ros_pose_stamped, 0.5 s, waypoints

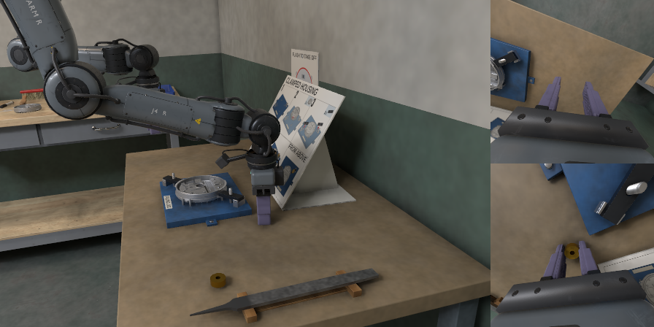R 464 -221 14, 0 0 -100, 17 99 0, 28. L 214 188 141, 0 0 -100, -23 97 0, 44. Base. Camera 300 -1014 431, 15 93 -34, 98 -17 -5
right_pose: {position: {x: 0.4636, y: -0.2211, z: 0.0136}, orientation: {x: 0.084, y: 0.996, z: 0.000, w: 0.002}}
right_gripper: {position: 0.0276}
left_pose: {position: {x: 0.2135, y: 0.1882, z: 0.1411}, orientation: {x: 0.114, y: -0.994, z: 0.002, w: 0.000}}
left_gripper: {position: 0.0437}
base: {forward: 0.0000, left: 0.0000, turn_left: 0.000}

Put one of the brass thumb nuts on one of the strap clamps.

right_pose: {position: {x: 0.4636, y: -0.2210, z: 0.0216}, orientation: {x: 0.089, y: 0.996, z: 0.000, w: 0.003}}
right_gripper: {position: 0.0000}
left_pose: {position: {x: 0.2138, y: 0.1877, z: 0.1413}, orientation: {x: 0.114, y: -0.994, z: 0.002, w: 0.000}}
